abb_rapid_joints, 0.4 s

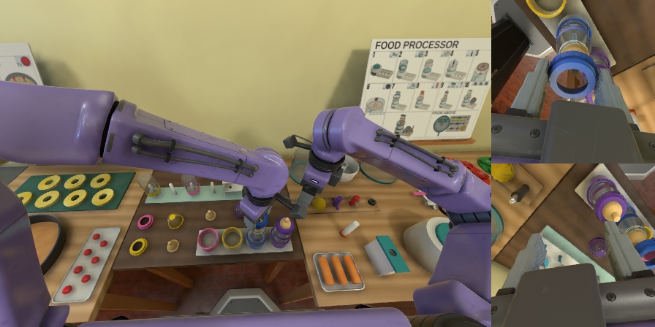R joints 87 57 116 128 -22 -141 -109, 372 -183 252, 0 0 -100, -83 56 0, 70. L joints 148 2 59 114 -18 -65 139, 328 -44 199, 1 0 -100, 72 -70 1, 55. Torso joints 786. Base. Camera 130 -2 641, 68 -2 -74, -4 -100 0
T_ROB_R: MoveAbsJ [87.1,56.9,115.5,127.7,-22.3,-140.6,-108.6], vmax, fine, tool0;
T_ROB_R: g_MoveTo 69.9;
T_ROB_L: MoveAbsJ [147.8,2.0,58.7,113.6,-17.9,-64.6,139.1], vmax, fine, tool0;
T_ROB_L: g_MoveTo 54.6;
Set_torso [785.7];
Set_base [0.0,0.0,0.0];

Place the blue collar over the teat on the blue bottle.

T_ROB_L: MoveAbsJ [146.6,0.8,58.0,113.4,-18.9,-63.0,138.8], vmax, fine, tool0;
T_ROB_L: g_MoveTo 49.7;
